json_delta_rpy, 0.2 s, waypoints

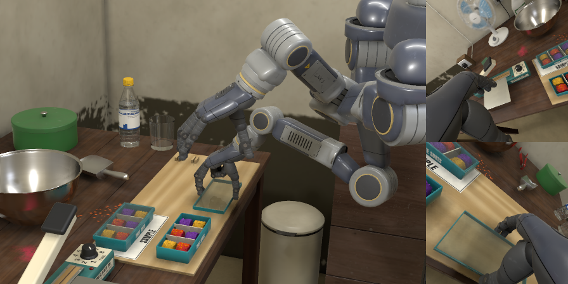R 419 -286 36, 0 0 -100, 98 -22 0, 77, tips 15 1 125, 24 93 126, 6 92 125, -10 40 61, -21 40 55. L 402 137 325, 0 0 -100, -100 0 0, 96, tips 15 12 123, 21 -106 124, 4 -106 125, -13 -107 122, -28 -104 102. Camera 340 1257 793, 6 -93 -37, -100 -7 2

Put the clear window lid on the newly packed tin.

{"right": {"position": {"x": 2.5, "y": 10.2, "z": 23.3}, "rotation": {"roll": 0.1, "pitch": 0.6, "yaw": 0.0}, "grip": 0.64, "thumb": {"thumb_x": 0.7, "thumb_y": 13.8, "thumb_z": 0.5}, "index": {"index_x": -0.1, "index_y": -4.8, "index_z": 0.4}, "middle": {"middle_x": -0.1, "middle_y": -8.2, "middle_z": -0.6}, "ring": {"ring_x": 0.0, "ring_y": 0.0, "ring_z": -2.4}, "little": {"little_x": 0.0, "little_y": -0.1, "little_z": -1.6}}, "left": {"position": {"x": -0.1, "y": -0.1, "z": 0.1}, "rotation": {"roll": -0.1, "pitch": 0.0, "yaw": 0.0}}}
